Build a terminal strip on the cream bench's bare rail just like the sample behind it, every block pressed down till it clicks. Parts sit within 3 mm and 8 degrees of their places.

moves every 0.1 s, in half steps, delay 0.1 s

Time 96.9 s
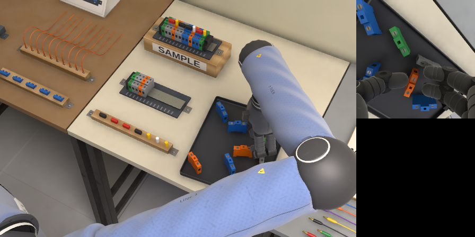C553 R551822465499600500522501403022t500477659i515521660m485521660e554694363

R514504489
R503506498
hold
hold
hold
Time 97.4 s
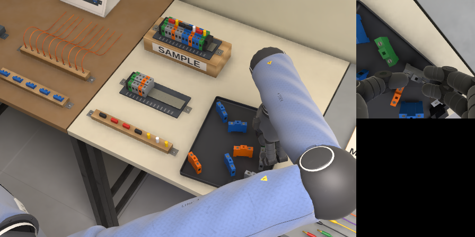C553 R556823461500600500524500403022t500477659i515521660m485521660e555694360

hold
R497496499
R496494500
hold
hold
R497498499
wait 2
R497504499
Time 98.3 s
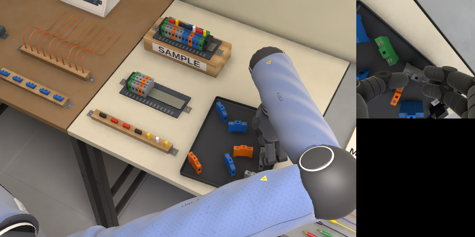C553 R556823461500600500524500403022t500477659i515521660m485521660e555694360

R497510499
R497516499
R497516499e513530499
R497514499e516538495
R497510499e516538495
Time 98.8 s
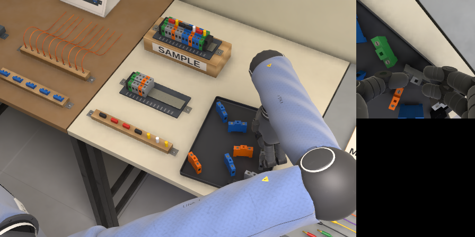C553 R556826461500600500524500403022t500477659i515521660m485521660e556697360

R496506500
R496502500
hold
R497502499
hold
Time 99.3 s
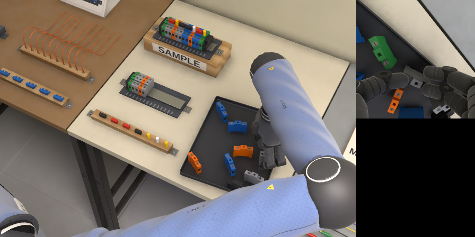C553 R556828461500600500524500403021t500478659i515521660m485521660e558701359

hold
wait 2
Rt500504500i500496500m500496500
Ri500495500m500495500
Rt500504500
Rt500503500i500495500m500500501
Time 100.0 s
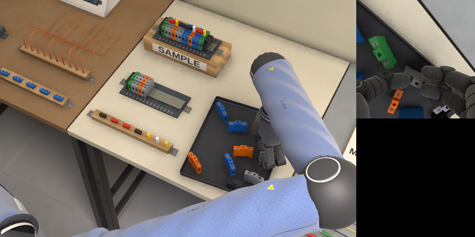C553 R556828461500600500524500403016t500480658i515518660m485519660e558701359

Rt500503500i500495500m500501500
Ri500495500
Rt500503500i500495500
Rt500503501i500495500
Rt500503501i500495500
